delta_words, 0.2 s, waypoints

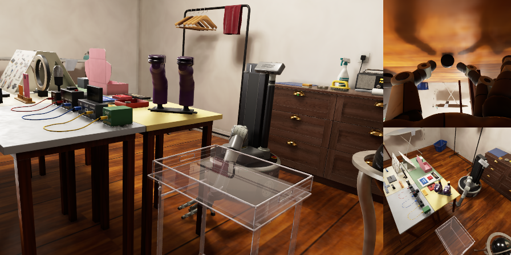R 83 979 1786, -44 73 53, -79 -4 -61, 48, tips 0 -38 175, 30 123 158, 0 33 177, -30 124 158. Base. Camera 1017, 1 23 97, 100 -6 0

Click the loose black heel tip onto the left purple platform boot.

R down 8 tipaway 0 close 34t500521495i500495504m500471491r500497503
